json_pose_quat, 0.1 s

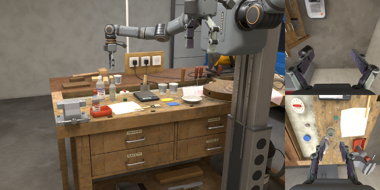R 423 -662 228, 2 5 -100, 2 100 5, 45. L 403 336 458, 0 0 -100, 0 100 0, 106. Camera 823 1019 571, -32 -90 -30, -94 34 0
{"right": {"position": [0.423, -0.662, 0.228], "rotation": [0.011, 0.010, 1.000, 0.024], "gripper": 0.045}, "left": {"position": [0.403, 0.336, 0.458], "rotation": [0.000, 0.000, -1.000, -0.001], "gripper": 0.106}}

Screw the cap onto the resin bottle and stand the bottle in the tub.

{"right": {"position": [0.425, -0.668, 0.192], "rotation": [0.002, -0.001, 1.000, 0.002]}}
